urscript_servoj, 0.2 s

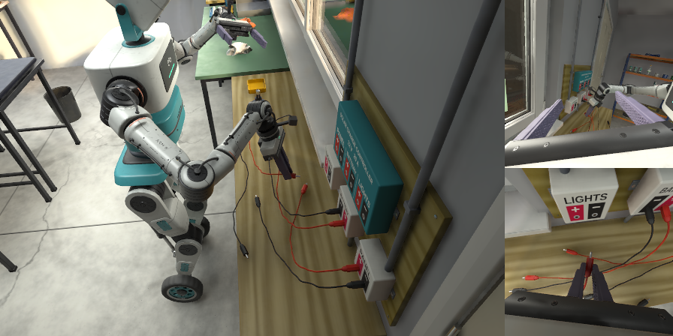R joints 63 42 -70 108 53 -92 73, 512 -204 152, 32 -8 -94, -24 -97 0, 16. L joints 0 54 23 129 -56 58 -21, 396 176 456, 39 -92 -7, -87 -39 32, 128. Torso joints 388. Base. Camera 448 -1023 948, -5 73 -68, 100 0 -7
servoj([1.0943, 0.7387, -1.2220, 1.8849, 0.9198, -1.5975, 1.2809]) # right
rq_move(223) # right
servoj([0.0076, 0.9392, 0.3954, 2.2436, -0.9818, 1.0098, -0.3632]) # left
rq_move(0) # left
set_torso([0.388])
set_base([0.000, 0.000, 0.0000])

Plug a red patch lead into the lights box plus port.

servoj([1.1420, 0.7140, -1.2192, 1.7547, 0.9806, -1.4935, 0.9923]) # right
rq_move(255) # right
